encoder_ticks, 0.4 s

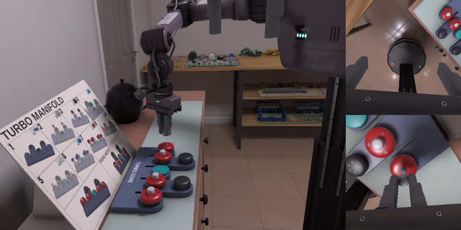R joints 84 67 -99 109 -77 -7 117, 419 -313 96, 0 0 -100, 25 -97 0, 16. L joints 147 9 -131 83 -74 59 151, 506 86 436, 0 0 -100, 0 -100 0, 110. Torso joints 875. Camera 861 425 475, -51 -79 -35, -83 56 -5
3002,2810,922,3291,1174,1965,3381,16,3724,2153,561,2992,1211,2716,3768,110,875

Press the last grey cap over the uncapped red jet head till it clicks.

2976,2800,913,3272,1204,1949,3370,0,3724,2152,561,2992,1211,2716,3768,110,875
